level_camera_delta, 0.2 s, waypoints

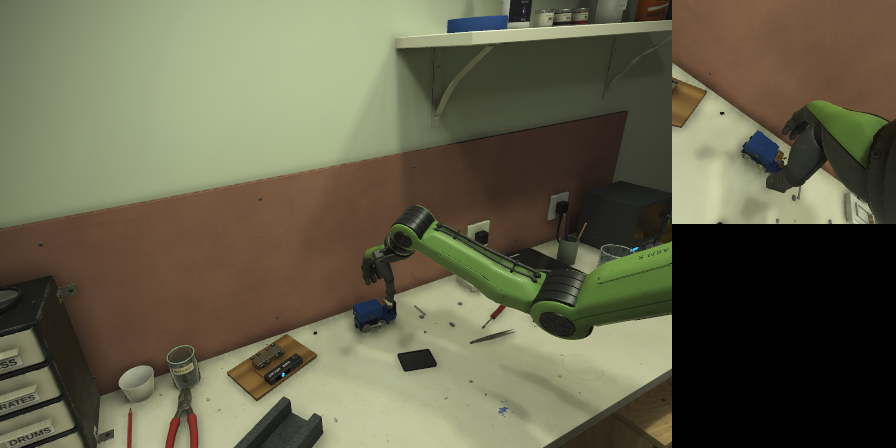R 71 522 805, 2 100 4, -46 -2 89, 69, tips 15 5 124, 21 89 125, 4 89 125, -12 89 122. Camera 652, -2 40 92, 100 6 0

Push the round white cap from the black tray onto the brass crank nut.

done
